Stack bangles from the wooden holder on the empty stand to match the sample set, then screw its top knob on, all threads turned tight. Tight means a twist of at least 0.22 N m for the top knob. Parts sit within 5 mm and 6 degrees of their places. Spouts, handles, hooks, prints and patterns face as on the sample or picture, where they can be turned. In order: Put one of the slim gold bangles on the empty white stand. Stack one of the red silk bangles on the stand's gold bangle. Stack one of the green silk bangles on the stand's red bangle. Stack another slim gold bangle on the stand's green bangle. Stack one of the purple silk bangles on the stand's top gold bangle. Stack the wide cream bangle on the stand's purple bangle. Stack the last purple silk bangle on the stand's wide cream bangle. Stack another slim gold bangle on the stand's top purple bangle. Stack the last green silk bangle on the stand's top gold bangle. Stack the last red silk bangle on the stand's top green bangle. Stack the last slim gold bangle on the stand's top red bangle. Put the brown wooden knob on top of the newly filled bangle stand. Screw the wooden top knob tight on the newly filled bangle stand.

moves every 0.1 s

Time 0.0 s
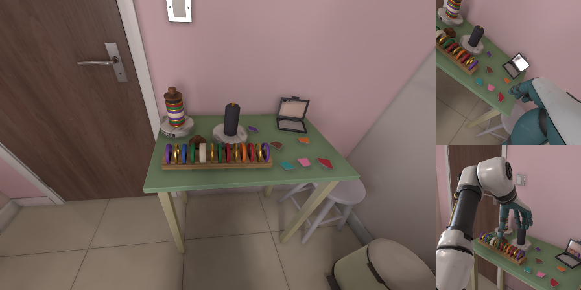C541 R592522287500600500485500599096t515488623i521606624m504606625r487607622l472604602e622526208 E491525

R498497499
Rm500498500
Ri498500500m500481499r500489501l500498501
Ri496500500m500456485r500458494l502476507
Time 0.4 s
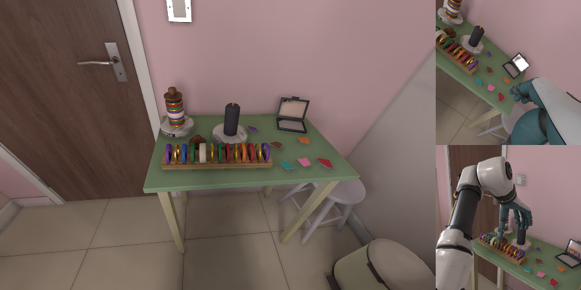C541 R592522287500600500485500599096t515488623i520606624m504593625r487598622l472602604e622526208 E491525

Ri495500500m502446462r502437467l506446496
Rm502461457r503451448l507440468
Ri498500500m502484470l505463455
Rl501490466
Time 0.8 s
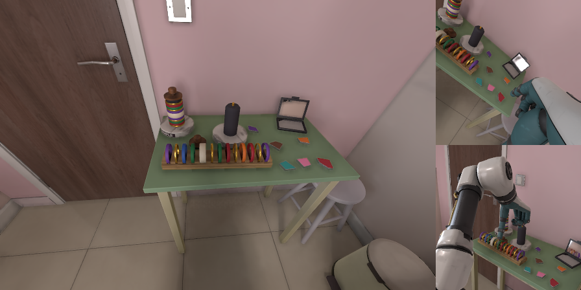C541 R592522287500600500485500599072t515488623i516605624m506544579r490540572l479537570e622526208 E491525

Rm500499494
Rm500500496r500500498l500502495
R499495499m500500497r500501496l501501497e503503505
R499490498e503498504
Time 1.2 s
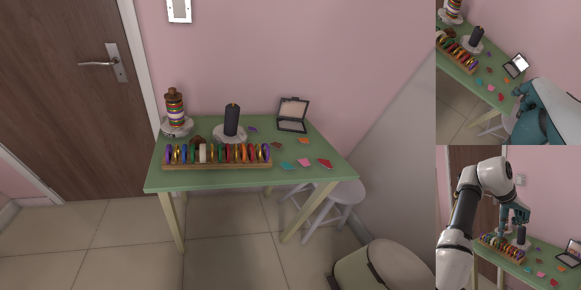C541 R592522287500600500485500599072t515488623i515606624m506544575r490540568l479539561e622526208 E491525

R499483497501500500500r500500498l500500499e504491502
R499476496r500500499e503482499
R498471497e500471493
R498467498e496460487
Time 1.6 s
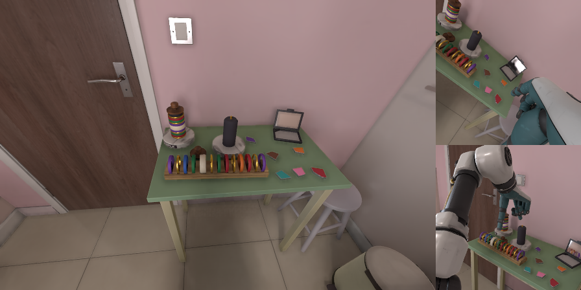C538 R591523292500600501485499599072t515488623i515606624m506544574r490540566l479539560e621527211 E491525

R498470500e498465492
R498474500e503475498
R499477501e505480501
R499476501e503477499
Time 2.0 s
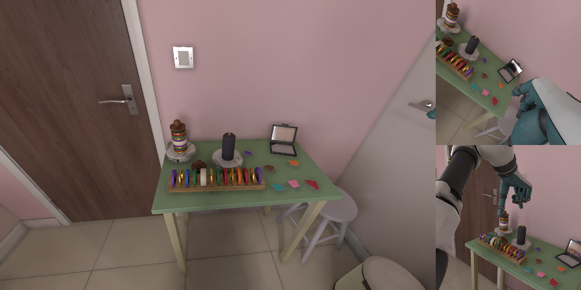C535 R590525298499600501484499599072t515488623i515606624m506544574r490540566l479539560e619525214 E491525

R498476500e503476499
R497475500e503476499
R497475501e502475498
R498476501e502476499
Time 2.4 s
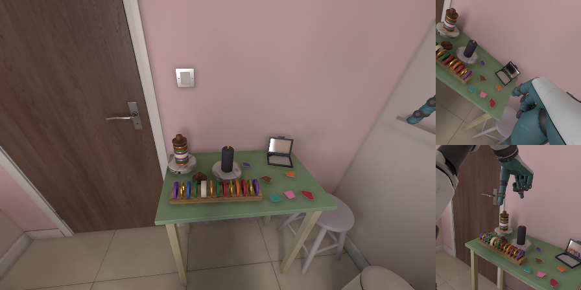C532 R589527304500600501484499599072t515488623i515606624m506544574r490540566l479539560e618524217 E491525

R498476501e502476499
R499476501e501475499
R498476502e500474498
R498478502e501476499
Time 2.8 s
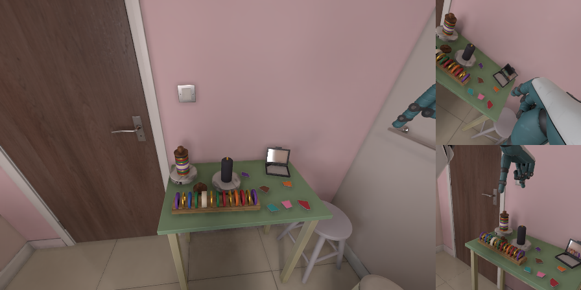C530 R588529309500600500484499599072t515488623i515606624m506544574r490540566l479539560e616522220 E491525

R498481502e504482502
R498486502e510493508
R498492502e510501510
R498497502499500500500e507504507
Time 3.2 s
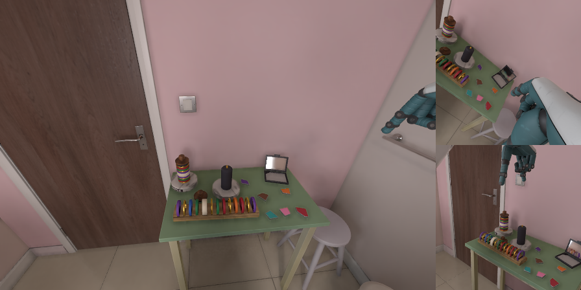C529 R588531312499600501484499599072t515488623i515606624m506544574r490540566l479539560e617524224 E491525

R498499501e502503503
hold
hold
hold
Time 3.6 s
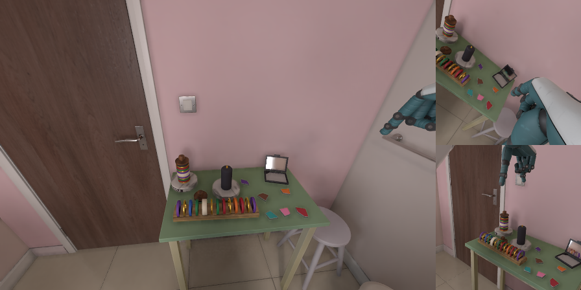C529 R587532313500600500484500599072t515488623i515606624m506544574r490540566l479539560e617524224 E491525

B500500502
B500500509
B500500523
B500500538
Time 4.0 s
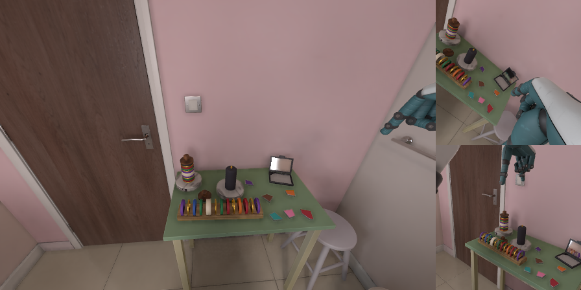C529 R587532313499600500484500599072t515488623i515606624m506544574r490540566l479539560e617524224 E491525

B500500551
B500500561
B499500569
B499500575
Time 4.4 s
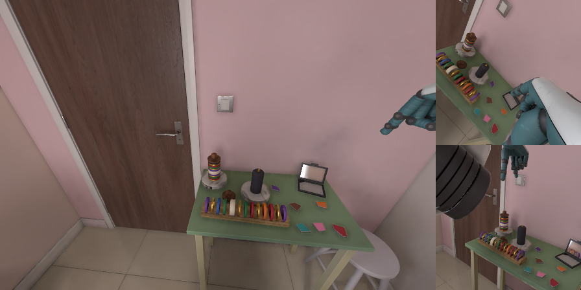C529 R587532312499600500484500599072t515488623i515606624m506544574r490540566l479539560e617523224 E491525

B500500576
B500500574
B500501569
B500501561
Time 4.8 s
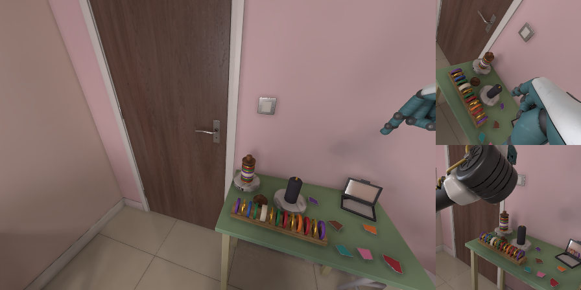C529 R587532312500600500484500599072t515488623i515606624m506544574r490540566l479539560e617523221 E491525

B500500551
B499500539
B499500525
B500500511
